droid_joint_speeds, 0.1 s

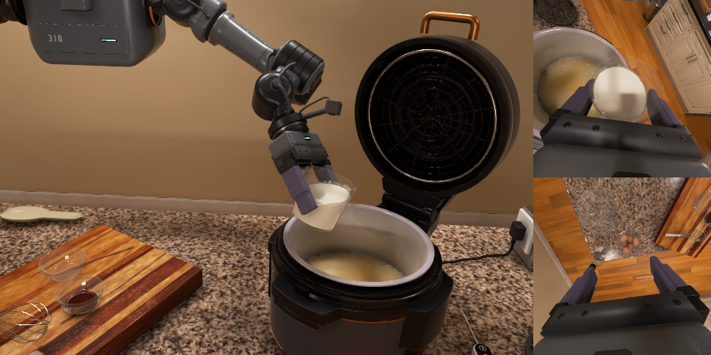R joints 137 -11 128 79 74 50 -150, 541 -374 516, 0 0 -100, 0 100 0, 94. L joints 17 57 1 98 -62 -59 -49, 567 575 310, 59 44 -68, 77 -57 30, 87. Torso joints 641. Camera 1234 510 669, -90 -4 -43, -5 100 3

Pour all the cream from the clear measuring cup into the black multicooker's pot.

[0.00, 0.00, 0.00, 0.00, 0.00, 0.00, 0.00, 0.00, 0.00, 0.00, 0.00, 0.00, 0.00, 0.00, 0.00, 0.12, 0.000]
